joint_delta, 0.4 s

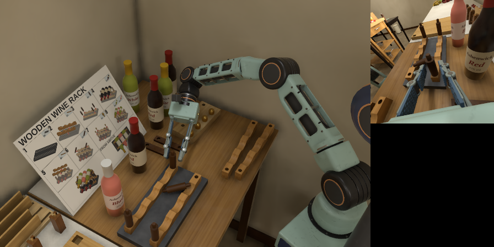R joints 15 62 27 68 29 91 -128, 513 199 92, -52 73 -44, 82 57 0, 36. Torso joints 307. Base. Camera -145 724 1070, 53 -47 -71, -65 -76 0

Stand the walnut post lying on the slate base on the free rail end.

R505495490441495555551500 B500500500
